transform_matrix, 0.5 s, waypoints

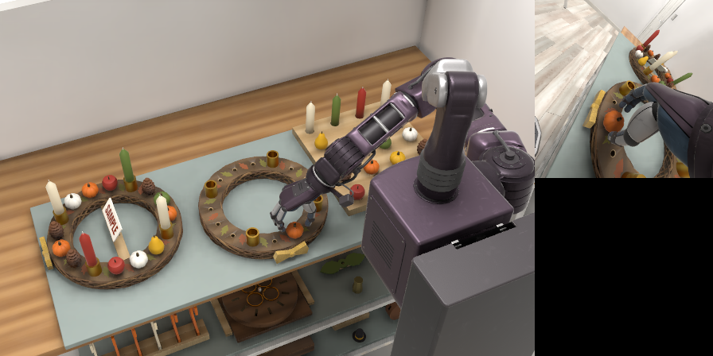R 346 95 939, 1 0 -100, 26 97 0, 44, tips 12 11 105, 20 67 105, 6 67 105, -8 34 52, -18 34 48. Base. Camera -514 516 2074, 64 -27 -72, -40 -92 -1
matrix: -0.965 0.262 0.007 0.346 0.262 0.965 0.003 0.095 -0.006 0.005 -1.000 0.939; gripper: 0.044; thumb: 0.012 0.011 0.105; index: 0.020 0.067 0.105; middle: 0.006 0.067 0.105; ring: -0.008 0.034 0.052; little: -0.018 0.034 0.048
base: 0.000 0.000 0.000

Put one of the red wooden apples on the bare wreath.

matrix: -0.927 0.376 0.005 0.369 0.376 0.927 -0.002 0.006 -0.006 0.000 -1.000 0.970; gripper: 0.043; index: 0.020 0.068 0.105; middle: 0.006 0.068 0.105; ring: -0.008 0.034 0.056; little: -0.017 0.033 0.050
